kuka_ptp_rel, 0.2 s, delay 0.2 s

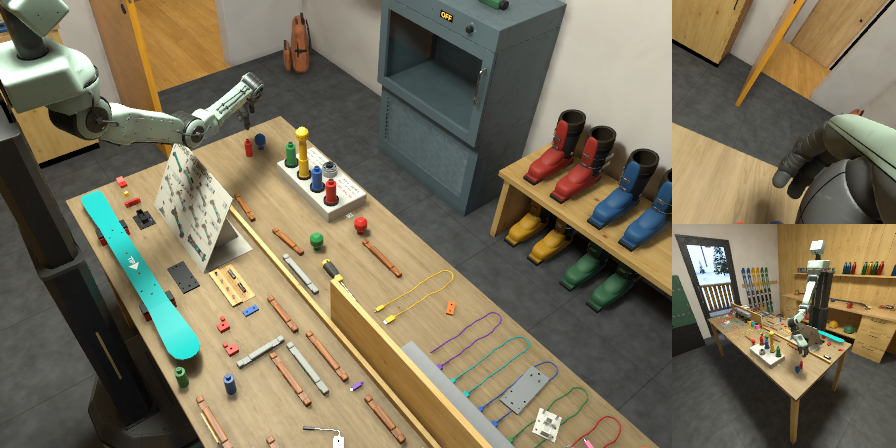R joints -24 47 47 30 -72 -55, 699 394 992, 0 0 -100, 25 97 0, 46, tips 20 23 148, 31 89 150, 8 89 150, -13 48 80. Torso joints 771. Base. Camera -78 -1359 2298, 40 58 -71, 82 -57 0

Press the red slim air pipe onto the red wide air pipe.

PTP_REL {A1 0.00, A2 0.11, A3 -0.19, A4 0.01, A5 0.06, A6 -0.04}
GRIP(46.5)
SET_torso({t1 -20.0})
